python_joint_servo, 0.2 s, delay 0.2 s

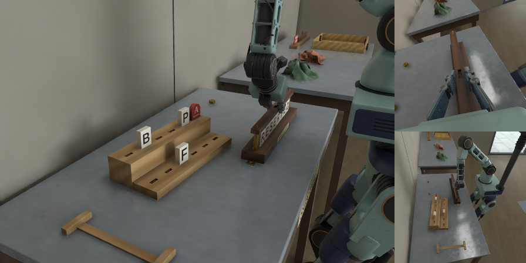R joints -1 44 19 136 -77 63 2, 330 -113 901, 1 -76 -64, -100 -1 0, 25. Torso joints 412. Base. Camera 84 958 1292, 40 -82 -41, -89 -45 1
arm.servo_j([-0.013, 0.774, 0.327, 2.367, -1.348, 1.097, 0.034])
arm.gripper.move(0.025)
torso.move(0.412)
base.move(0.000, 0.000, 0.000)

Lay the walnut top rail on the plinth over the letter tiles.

arm.servo_j([-0.007, 0.808, 0.329, 2.356, -1.372, 1.102, 0.057])
arm.gripper.move(0.001)
